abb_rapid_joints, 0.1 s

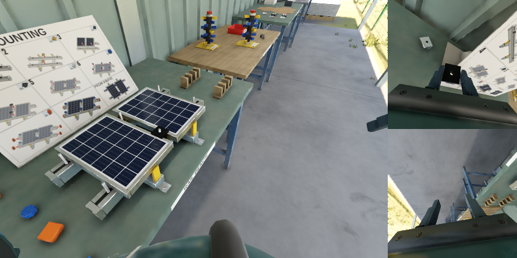R joints 64 80 -42 124 78 -88 40, 438 -351 262, 51 0 -86, -2 100 -1, 60. L joints 30 120 -66 106 42 -23 -55, 342 687 165, 56 50 -66, 82 -30 48, 39. Torso joints 395. Base. Head 8 43. Camera 111 12 508, 72 11 -68, 15 -99 0
T_ROB_R: MoveAbsJ [63.7,79.7,-42.2,124.3,77.7,-87.8,39.6], vmax, fine, tool0;
T_ROB_R: g_MoveTo 59.7;
T_ROB_L: MoveAbsJ [30.1,119.6,-66.1,106.5,41.6,-22.6,-55.0], vmax, fine, tool0;
T_ROB_L: g_MoveTo 38.8;
Set_torso [394.5];
Set_base [0.0,0.0,0.0];
Set_head [8.5,42.9];

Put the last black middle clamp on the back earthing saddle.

T_ROB_R: MoveAbsJ [63.6,79.8,-42.3,124.3,77.8,-87.6,39.5], vmax, fine, tool0;
T_ROB_L: MoveAbsJ [23.0,121.5,-60.1,108.8,39.7,-23.5,-68.5], vmax, fine, tool0;
T_ROB_L: g_MoveTo 28.9;
Set_base [0.1,-0.1,0.0];
